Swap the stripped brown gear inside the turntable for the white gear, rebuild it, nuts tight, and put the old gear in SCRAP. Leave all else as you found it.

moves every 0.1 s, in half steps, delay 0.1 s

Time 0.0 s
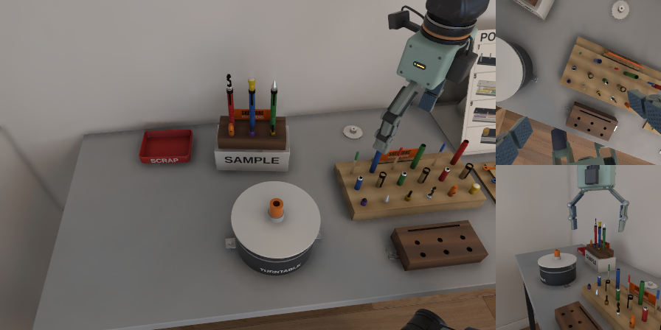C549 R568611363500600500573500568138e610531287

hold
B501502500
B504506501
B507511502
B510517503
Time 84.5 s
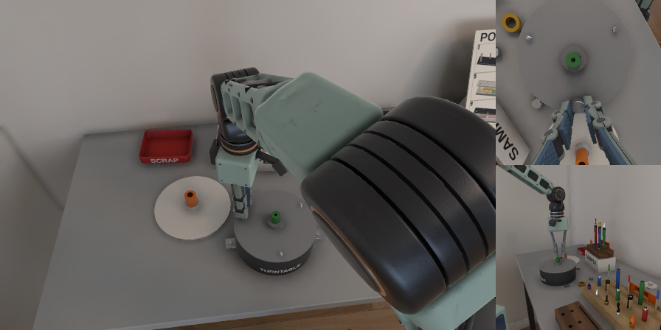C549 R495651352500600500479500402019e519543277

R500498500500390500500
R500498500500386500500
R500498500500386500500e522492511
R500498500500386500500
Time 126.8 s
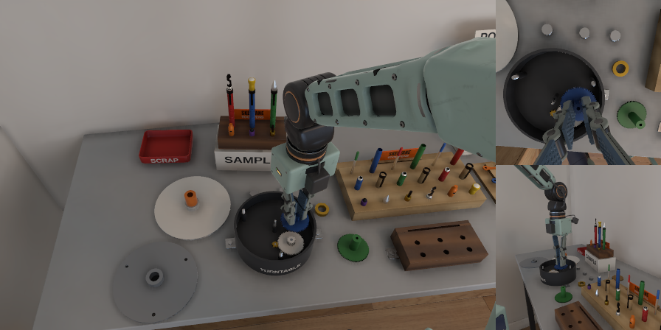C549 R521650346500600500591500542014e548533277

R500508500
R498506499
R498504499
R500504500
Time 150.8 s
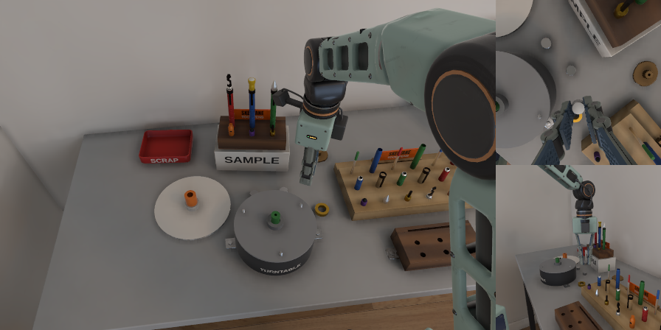C549 R530647369500600501528499596018e542538294

R468468423498400499500
R464480415498400499500
R462486411498400499500
R462488411497400500500
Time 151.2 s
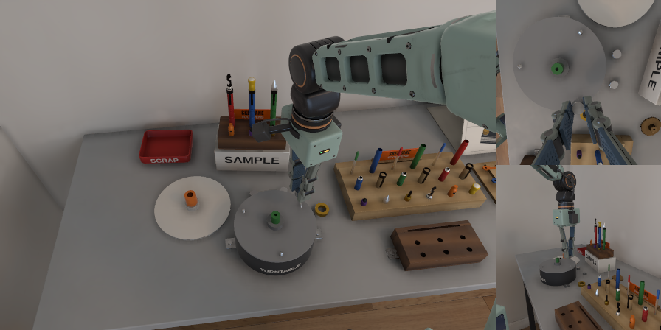C549 R522640350501600501445500584018e553532277

R462488411497402500500
R465490414497406500500
R469496425500416500500
R478508448499432502500
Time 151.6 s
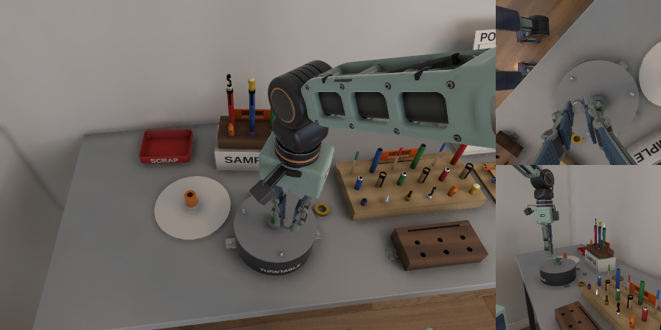C549 R515639333500600500407500536018e559530269

R489516470497450500500
R495514488497474500500
hold
hold
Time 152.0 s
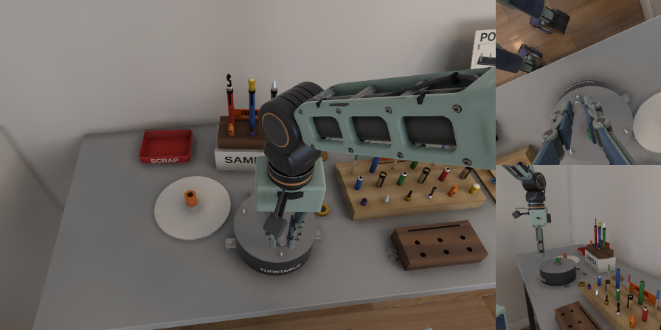C549 R512641327500600499400500505018e560530267

hold
hold
R502518501
R501538498
R501542498
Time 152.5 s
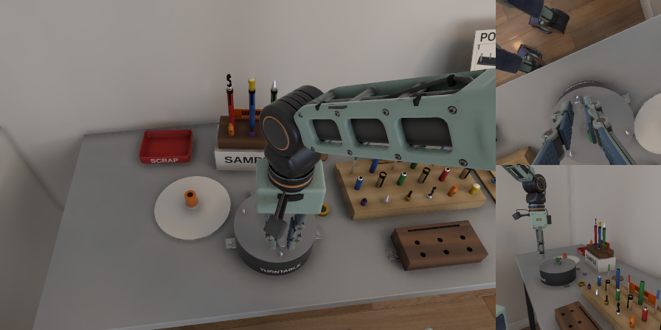C549 R513645327500600499400500506018e559530268

R501532498
R501524498
R500518500
hold
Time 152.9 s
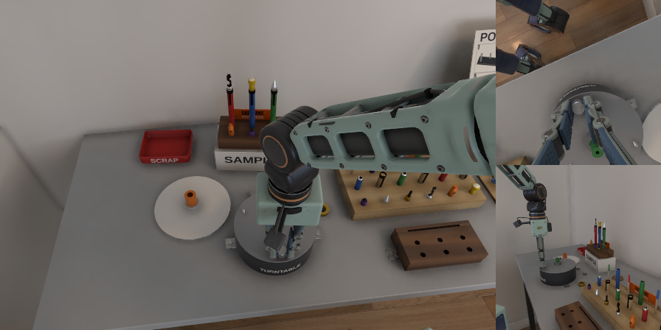C549 R513651327500600500400500506019e556530271

hold
hold
R500500500500548500500
R500502500500598500500
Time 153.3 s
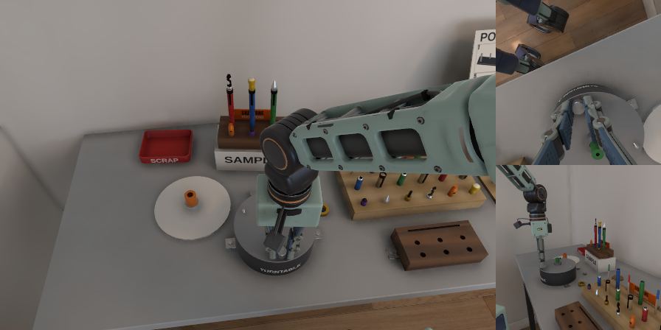C549 R513651327500600500402500519018e556530271

R500502500500618500500
R501502498500618500500
R501502498500620500500
R501502498500618500500
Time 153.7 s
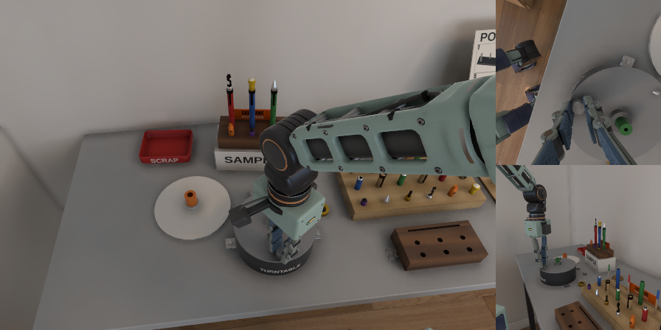C549 R512651327500600500453500588018e556530271

R501502498499620502500
R501502498499620502500
R501502498500618500500
R501502498498620499500
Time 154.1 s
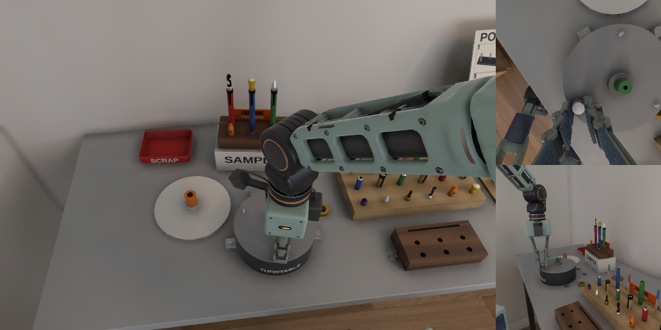C549 R512651327500600500530500595018e556530270

R501502498499616502500
R501502498499618502500
R501502498499620502500
R501500498497620500500
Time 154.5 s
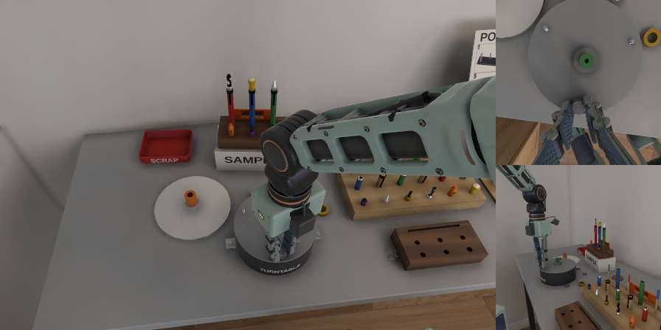C549 R513651328500600501593500537018e556530270

R501500498499620502500
R500498497499618502500
R500498497499616502500
R500496497499618502500
